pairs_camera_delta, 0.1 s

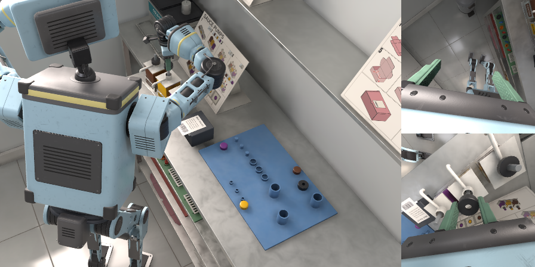R -147 -309 2057, -1 65 76, -18 -75 64, 41. L -576 -359 1839, -1 65 76, 97 18 -14, 110. Base. Camera 1578, 1 -65 -76

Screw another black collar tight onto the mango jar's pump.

R: position x=+0 y=+9 z=+11 rotation rx=+0.0 ry=+0.0 rz=+0.1 grip=-6 | L: position x=+0 y=+0 z=+0 | base forward=+0 left=+0 turn_left=+0.0
